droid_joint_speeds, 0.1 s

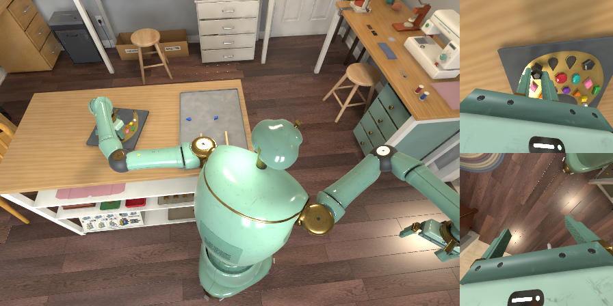R joints 129 13 62 108 15 132 3, 258 -565 193, 0 0 -100, 0 100 0, 110. L joints 104 140 -81 82 133 -118 -10, 49 722 50, 2 0 -100, -14 99 0, 21. Torso joints 147. Base. Camera -243 -139 1009, 45 30 -84, 56 -83 0

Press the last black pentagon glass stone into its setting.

[-0.01, -0.01, 0.00, 0.00, 0.00, 0.00, 0.00, 0.00, 0.02, -0.01, -0.02, -0.03, -0.02, 0.00, -0.02, 0.89, 0.000, 0.000, 0.000, 0.00]
